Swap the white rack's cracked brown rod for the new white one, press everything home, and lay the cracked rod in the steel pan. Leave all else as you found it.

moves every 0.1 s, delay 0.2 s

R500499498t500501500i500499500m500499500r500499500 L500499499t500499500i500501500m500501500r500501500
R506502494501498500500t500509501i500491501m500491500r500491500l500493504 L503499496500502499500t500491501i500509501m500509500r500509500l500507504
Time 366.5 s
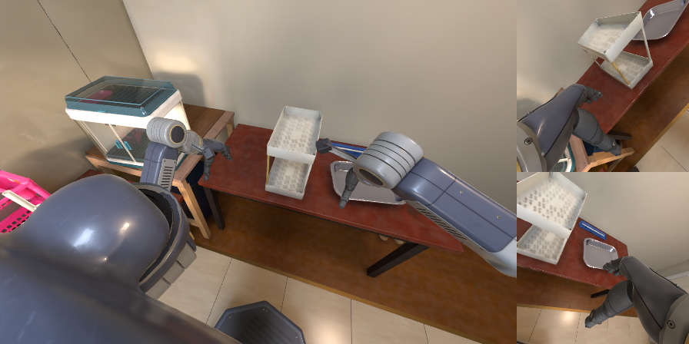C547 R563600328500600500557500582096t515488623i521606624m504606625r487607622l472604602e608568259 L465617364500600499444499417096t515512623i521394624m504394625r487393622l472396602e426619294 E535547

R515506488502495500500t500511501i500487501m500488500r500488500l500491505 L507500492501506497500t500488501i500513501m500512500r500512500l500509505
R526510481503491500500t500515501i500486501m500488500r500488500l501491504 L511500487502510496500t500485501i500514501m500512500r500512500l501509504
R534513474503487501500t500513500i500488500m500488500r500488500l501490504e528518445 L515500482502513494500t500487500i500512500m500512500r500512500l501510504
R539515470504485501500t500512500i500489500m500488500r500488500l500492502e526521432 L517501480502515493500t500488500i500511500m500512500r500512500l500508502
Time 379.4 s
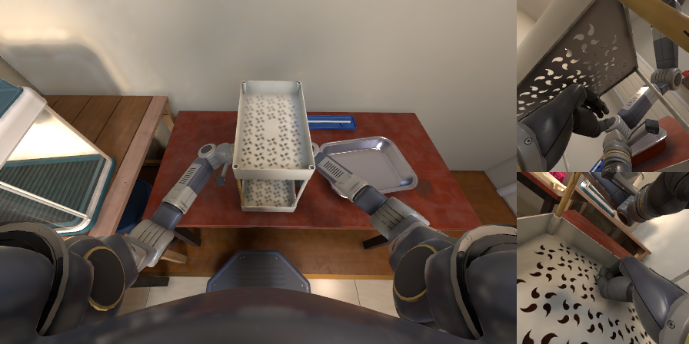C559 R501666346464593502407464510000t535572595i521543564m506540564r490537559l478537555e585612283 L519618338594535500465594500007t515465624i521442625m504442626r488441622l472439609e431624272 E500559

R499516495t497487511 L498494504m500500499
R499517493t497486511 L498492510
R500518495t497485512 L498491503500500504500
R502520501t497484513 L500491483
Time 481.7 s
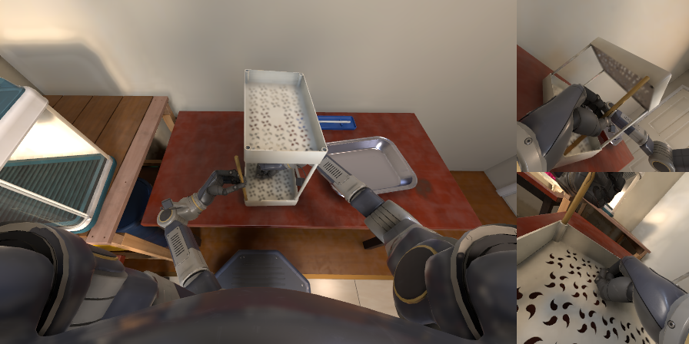C559 R502667347463593500408463511000t534569597i521543563m506540564r490537559l478537554e583614283 L488623317599487493495514401002t517462624i522443626m504446625r488449621l472447609e479623234 E500559

Rt496484512 L500501487513500500500
L499501498503500500500e503499502
L499500511491500500500
L499500517485501500500t502469484i497519491m500507497
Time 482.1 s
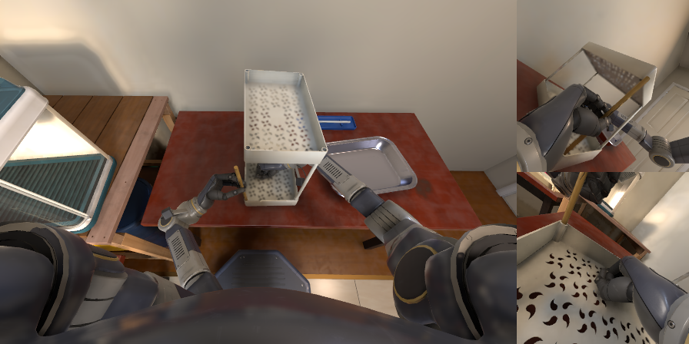C559 R502667347463593500408463511000t534569597i521543563m506540564r490537559l478537554e583614283 L488623312599488492496531405002t517462624i522443626m504446625r488449621l472447609e481622234 E500559

Ri500500499 L499501515486501500500
L499501504497500500500
L500500491509499500500
L500501485514499500500
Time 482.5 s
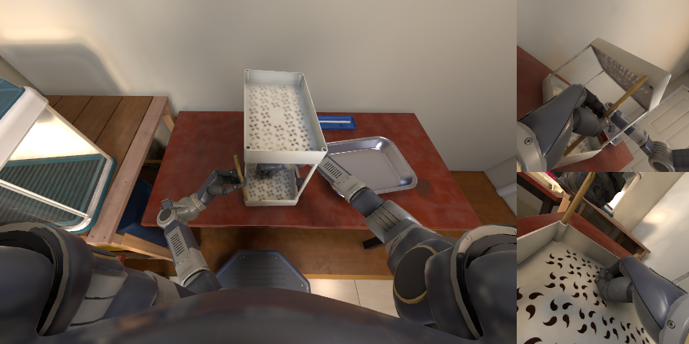C559 R502667347463593500408463511000t534569597i521543563m506540564r490537559l478537554e583614283 L488623317599487493495514401001t516460623i516443625m504445625r488449621l472447609e479623234 E500559

Rt496484513 L500501487512500500500
L500501499502500500500t502471486i504520492m501509496
L500501511490501500500
L499501516484501500500
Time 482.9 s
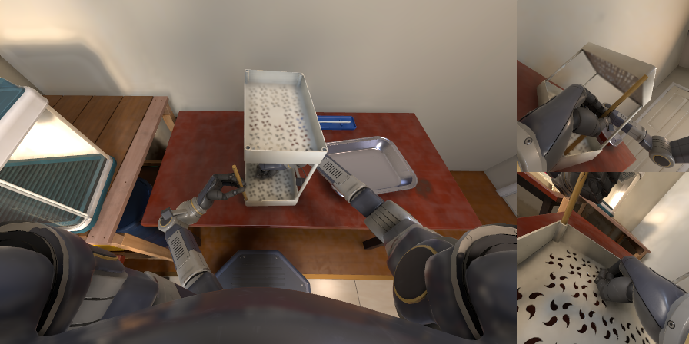C559 R502667347463593500408463511000t534569597i521544563m506540564r490537559l478537554e583614283 L488623312599488492496531405001t516460623i516443625m504445625r488448621l472447609e481622233 E500559

L499501515486500500500t500470485i497517492m500507496
L499501504497500500500
L499500492509500500500e506498501
L500501486514499500500
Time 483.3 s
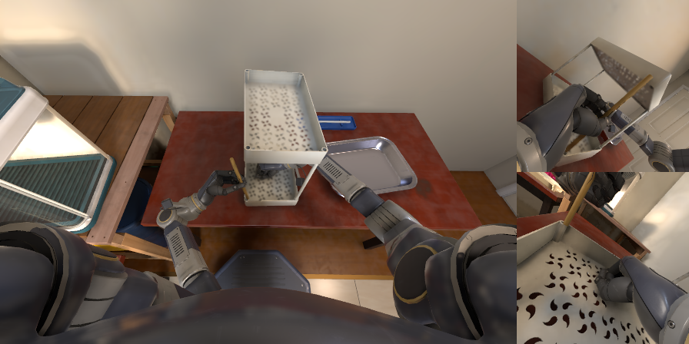C559 R502667347463593500408463511000t534569597i521544563m506540564r490537559l478537554e583614283 L488623317599487493495514401000t517461624i524445625m504447625r488448621l472447609e479623234 E500559

L500501487513499500500
L500500498503500500500
L499500511491501500500
L499501517485501499500
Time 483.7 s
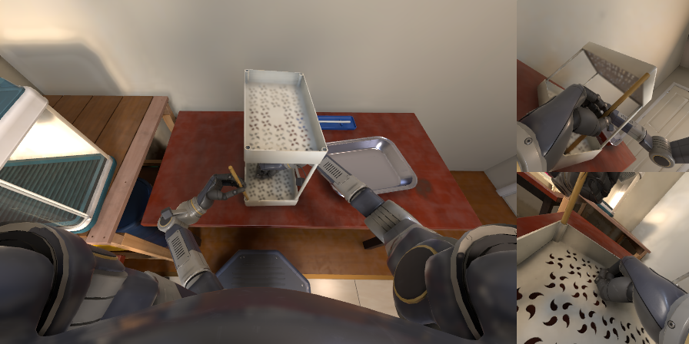C559 R502667347463593500408463511000t534569597i521544563m506540564r490537559l478537554e583614283 L488623311599488492496531405000t517460623i523444625m503447624r488449621l472447609e481622234 E500559

L499502515486500499500
L499501504497500500500
L500500493508500501500
L500500493508499500500
